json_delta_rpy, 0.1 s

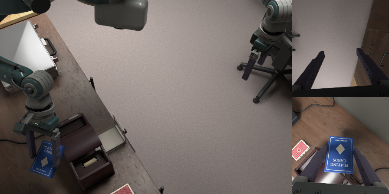R 294 -388 1027, 35 -33 -88, -80 -60 -9, 65. L 393 298 1066, 3 -2 -100, 21 -98 3, 80. Camera 692 -319 1797, -45 30 -84, 55 84 1

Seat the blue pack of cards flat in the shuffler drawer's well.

{"right": {"position": {"x": 0.5, "y": 23.0, "z": 3.4}, "rotation": {"roll": 0.7, "pitch": 0.5, "yaw": -3.4}, "grip": 0.76}}
